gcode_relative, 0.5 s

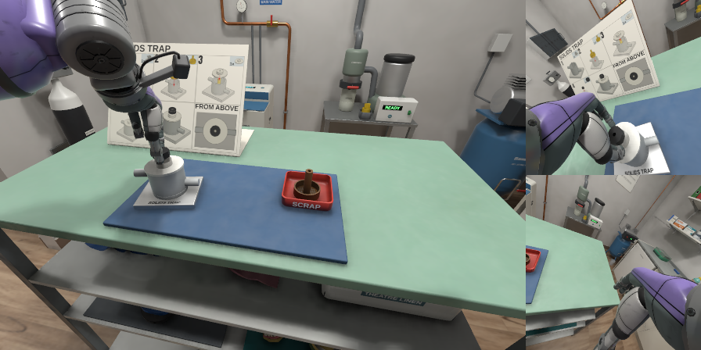R 388 -161 216, 0 0 -100, 91 -42 0, 96, tips 15 -12 123, 21 106 124, 4 106 125, -13 107 122. L 493 362 115, -1 0 -100, -77 -64 1, 22, tips 15 -21 124, 15 -72 125, 7 -43 71, -10 -40 63. Head 22 34. Camera 205 33 324, 77 31 -56, 38 -93 0

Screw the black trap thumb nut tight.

T2 G91 G1 X-0.2 Y-0.3 Z-0.1 A0.0 B-0.2 C34.0 S12.8
T2 M100 (thumb) 0.0 -6.9 0.1
T2 M100 (index) 0.0 4.5 0.4
T2 M100 (middle) 0.0 0.1 1.4
T2 M100 (ring) 0.0 0.1 1.4
